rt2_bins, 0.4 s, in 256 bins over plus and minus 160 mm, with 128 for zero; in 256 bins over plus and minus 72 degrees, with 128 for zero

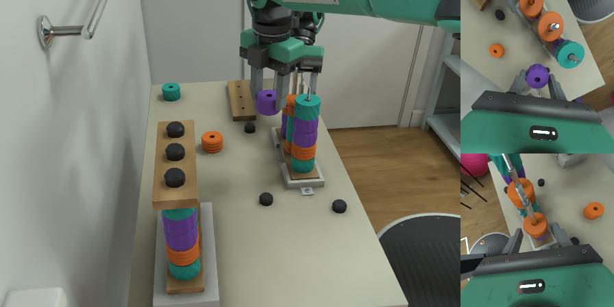R 546 -10 107, 10 70 -71, 99 -14 0, 64. L 607 124 188, 1 0 -100, -74 68 0, 47. Base. Camera 645 881 616, 4 -80 -59, -100 -4 -2

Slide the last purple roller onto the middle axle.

0 154 63 123 123 129 123 106 100 107 164 128 128 134 167 128 128 128
